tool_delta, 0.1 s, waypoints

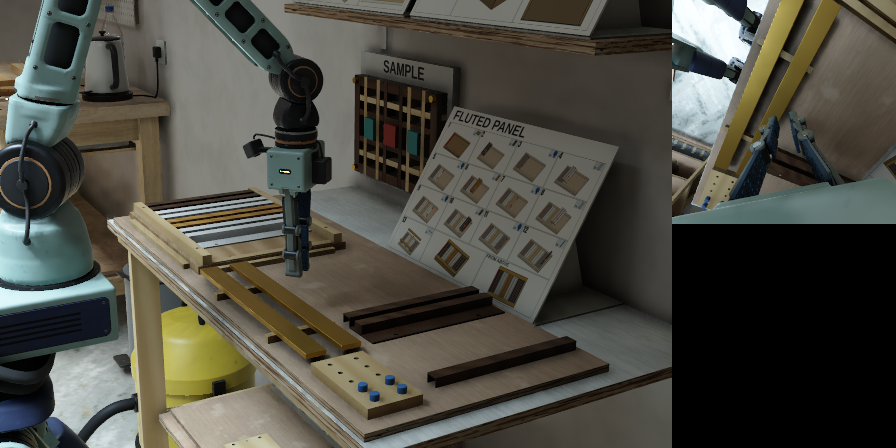R -59 467 1351, 0 100 1, 31 -1 95, 20. Base. Camera 1418, 0 29 96, 100 0 0

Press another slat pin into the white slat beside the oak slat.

R441417499501500530500 B500499500
